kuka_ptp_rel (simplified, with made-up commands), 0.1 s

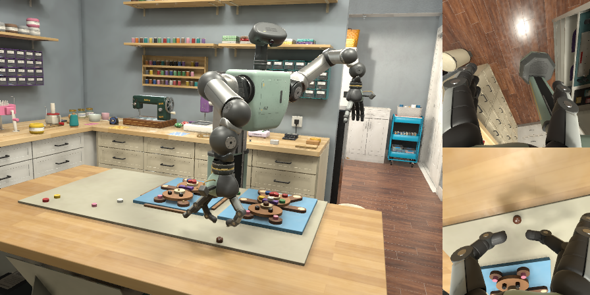R joints 105 63 -135 42 -73 28 -121, 470 -720 921, 1 1 -100, -98 -19 -1, 29, tips 0 -24 129, 23 103 129, 0 22 130, -23 103 129. L joints 167 60 -145 130 -84 34 -125, 373 349 1134, 0 0 -100, 0 -100 0, 126, tips 0 76 145, 23 -74 147, 0 -74 147, -23 -74 147. Torso joints 743. Base. Camera 1096 -1450 1324, -64 74 -19, 75 66 4

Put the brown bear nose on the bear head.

R: PTP_REL {A1 -1.49, A2 -0.25, A3 0.18, A4 -0.50, A5 1.19, A6 0.57, A7 0.39}
R: GRIP(28.6)
